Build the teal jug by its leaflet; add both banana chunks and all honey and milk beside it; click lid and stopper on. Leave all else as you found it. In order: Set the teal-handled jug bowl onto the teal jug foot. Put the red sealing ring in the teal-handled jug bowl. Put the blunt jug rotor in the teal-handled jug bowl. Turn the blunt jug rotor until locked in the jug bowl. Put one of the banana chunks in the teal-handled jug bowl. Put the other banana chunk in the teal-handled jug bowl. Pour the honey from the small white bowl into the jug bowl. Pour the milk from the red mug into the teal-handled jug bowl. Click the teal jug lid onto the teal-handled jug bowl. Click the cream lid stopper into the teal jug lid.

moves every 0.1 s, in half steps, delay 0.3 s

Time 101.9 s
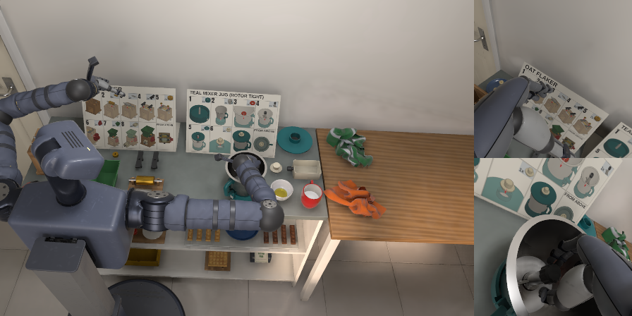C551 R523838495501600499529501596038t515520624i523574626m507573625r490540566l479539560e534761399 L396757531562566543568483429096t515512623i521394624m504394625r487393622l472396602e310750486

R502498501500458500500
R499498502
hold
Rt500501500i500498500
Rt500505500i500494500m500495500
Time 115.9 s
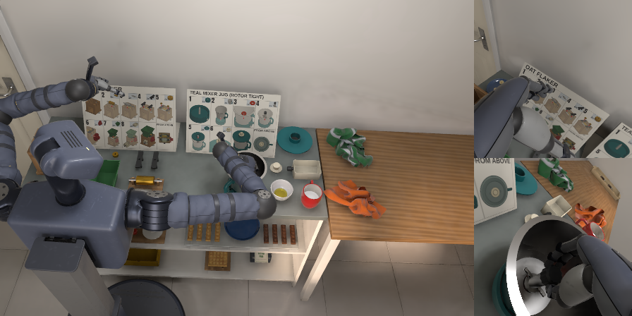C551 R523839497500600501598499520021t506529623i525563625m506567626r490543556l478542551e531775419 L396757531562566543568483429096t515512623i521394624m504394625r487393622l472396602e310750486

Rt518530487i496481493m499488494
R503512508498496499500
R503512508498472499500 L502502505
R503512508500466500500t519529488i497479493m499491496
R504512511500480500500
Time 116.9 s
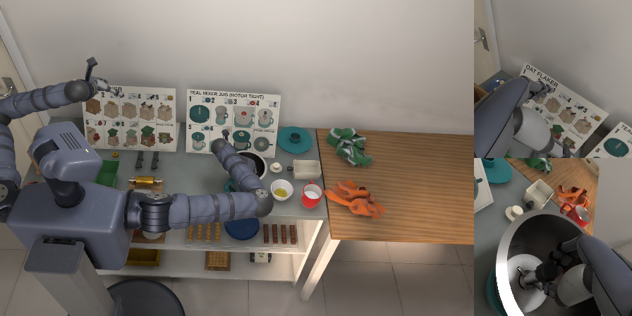C551 R523840494500600499600500500016t514531623i524568626m505557623r490543556l478542551e530778422 L396756530562566543568483429096t515512623i521394624m504394625r487393622l472396602e310750486

R501504507
hold
R501502503500500500500
hold
hold
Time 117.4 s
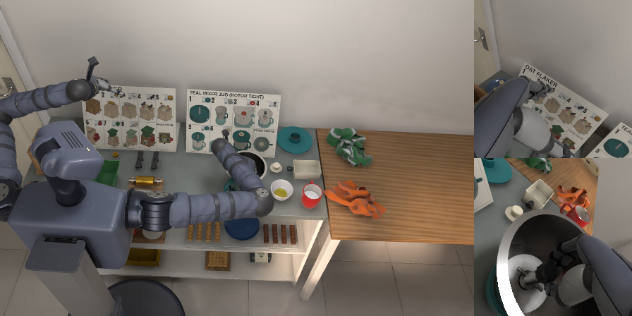C551 R523840494501600499600499500015t512532623i524568625m505557622r490543556l478542551e530778422 L396757531562566543568483429096t515512623i521394624m504394625r487393622l472396602e310750486

hold
hold
R500500500t508528488
hold
hold
hold
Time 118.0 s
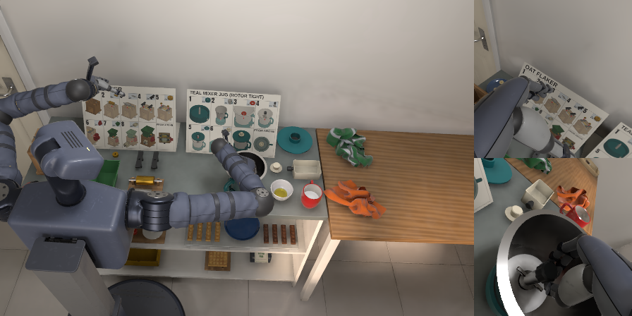C551 R523840494501600499600499500015t512532623i524568625m505557622r490543556l478542551e530778422 L396757531562566543568483429096t515512623i521394624m504394625r487393622l472396602e310750486

Rt505519494i498488497m500496498
Rt501504499i500497500m500499500
Rt500499500i500501500m500501500
R502502501t500498500i500502500m500503500
Rt500497500i500503500m500504500
Rt501495500i500505500m500508501r500499501l500500501
Rt502490501i500506500m500512502r500498504l501498503
Rt502492501i499502500m501511502l501497504
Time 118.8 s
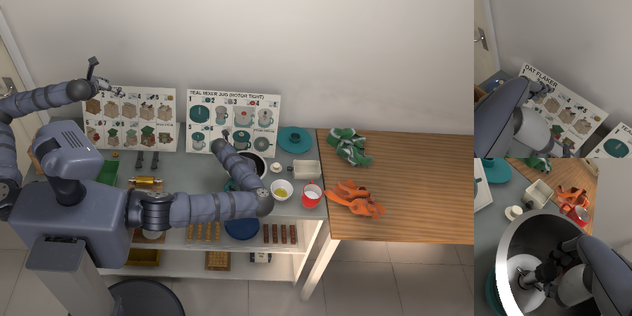C551 R523840494501600499600499500019t512529623i524570626m505558622r490543556l478542551e530778422 L396757531562566543568483429096t515512623i521394624m504394625r487393622l472396602e310750486

Rt502495501m501508502r500499506l500499504
Rr500499505l500500503
Rr500500504l500500503
Rm500501500r500500502
Rr500500502
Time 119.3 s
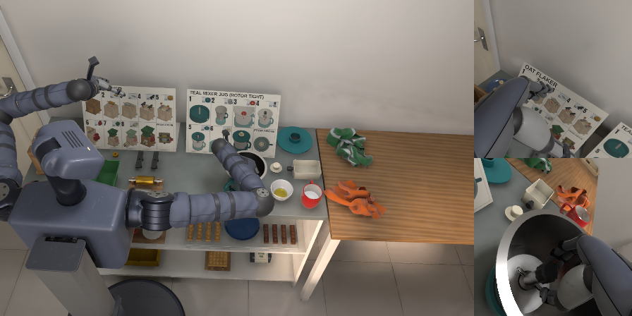C551 R524840494501600499600499500039t514520624i523575626m506572625r490541561l478540555e530778422 L396757531562566543568483429096t515512623i521394624m504394625r487393622l472396602e310750486

Rl501500501
hold
R500498500
R500494500502500501500l500500501
R501488498
R501480498502500501500
R500476500
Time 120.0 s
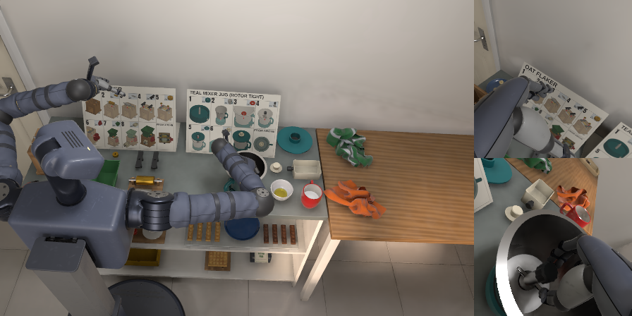C551 R524840494501600499600499500040t515519624i523574626m506574625r490540566l479539559e530778422 L396757531562566543568483429096t515512623i521394624m504394625r487393622l472396602e310750486

R500478504
R500486509
R500500509
R501510507
R500518504
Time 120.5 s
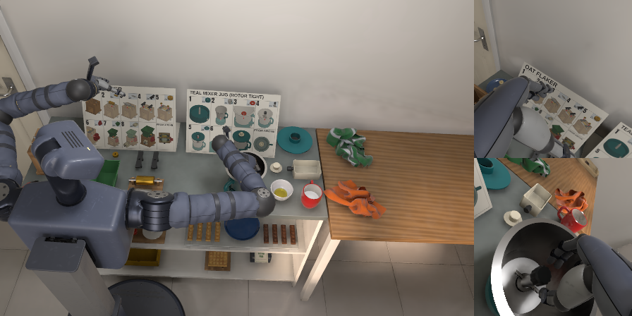C551 R524834495500600500600500500040t515519624i523574626m506574625r490540566l479539560e530776421 L396757531562566543568483429096t515512623i521394624m504394625r487393622l472396602e310750486

R499518502
R500514500
R500508500
hold
hold
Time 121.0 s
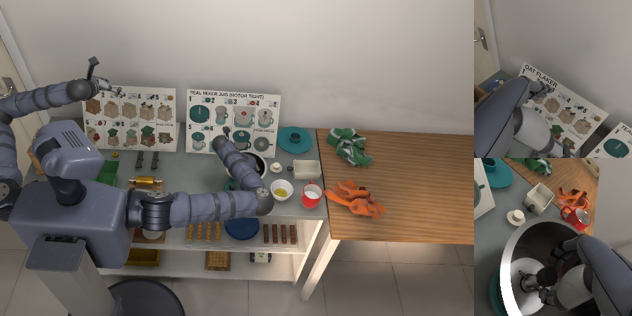C551 R524837496500600500600500500040t515519624i523574626m506574625r490540566l479539560e530778422 L396757531562566543568483429096t515512623i521394624m504394625r487393622l472396602e310750486

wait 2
R500500500500464500500t500501500i500499500m500499500
R500500500500428500500
R500500496500416500500
R500500496500416500500
R501498498502414501500
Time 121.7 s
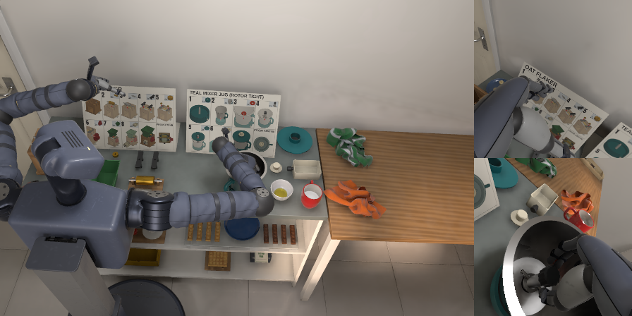C551 R524838496500600500599500511040t515519624i523574626m506574625r490540566l479539560e530777420 L396757531562566543568483429096t515512623i521394624m504394625r487393622l472396602e310750486

R500498500502414501500
R498498499502416501500
R498498499502422501500
R500498500502450501500
R502498501
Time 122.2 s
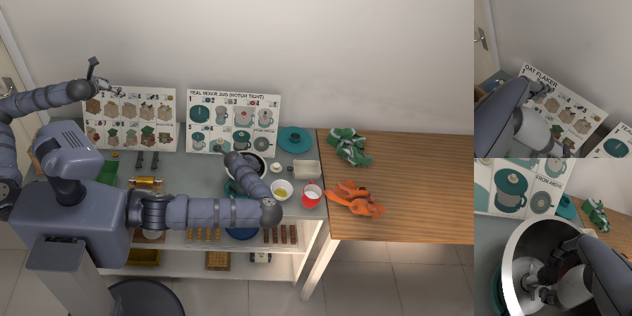C551 R524839496500600499561500579038t515520624i523573626m506573625r490540566l479539560e534764403 L396757531562566543568483429096t515512623i521394624m504394625r487393622l472396602e310750486

hold
R500500500500500500500t500503500i500495500m500497500
R500500500t500505500i500494500m500495500
Ri500494500m500495500
Rt500504500i500495500m500495500
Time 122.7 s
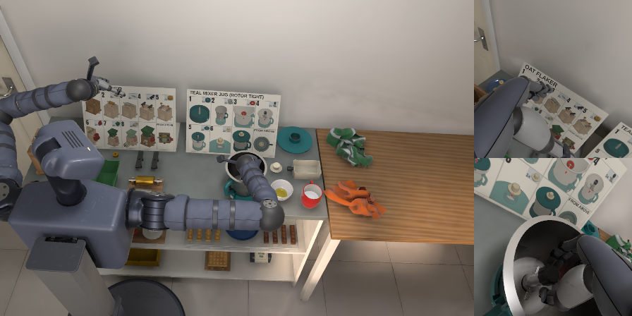C551 R524838496500600500527500596038t515520624i523573626m506573625r490540566l479539560e534760399 L396757531562566543568483429096t515512623i521394624m504394625r487393622l472396602e310750486

Rt500504500i500498499m500495500
Rt500504500m500499500
Rt500504499i500495499m500498499
Rt501508498i499493499m500496498r500500498l500500498
Rt501512496i499491498m500493497r500500497l501500497
